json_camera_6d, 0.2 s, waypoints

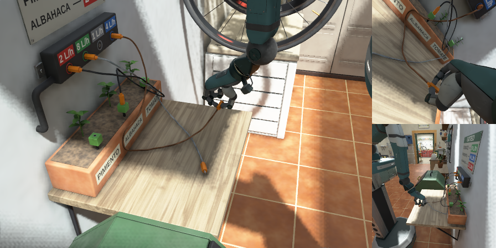R 97 -50 1022, 9 72 68, -90 -24 37, 3, tips 18 31 106, 19 54 108, 6 45 63. Base. Camera 619, -2 -82 -58
{"arm": {"position": [0.097, -0.050, 1.022], "rotation": [-0.429, 0.649, -0.629, -0.899, -0.236, 0.370], "gripper": 0.003, "thumb": [0.018, 0.031, 0.106], "index": [0.019, 0.054, 0.108], "middle": [0.006, 0.045, 0.063]}, "base": [0.000, 0.000, 0.000]}

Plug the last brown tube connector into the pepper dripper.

{"arm": {"position": [0.094, -0.054, 1.017], "rotation": [-0.425, 0.648, -0.632, -0.900, -0.230, 0.370], "gripper": 0.000, "thumb": [0.017, 0.033, 0.105], "index": [0.020, 0.048, 0.104], "middle": [0.006, 0.045, 0.063]}, "base": [0.000, 0.000, 0.000]}
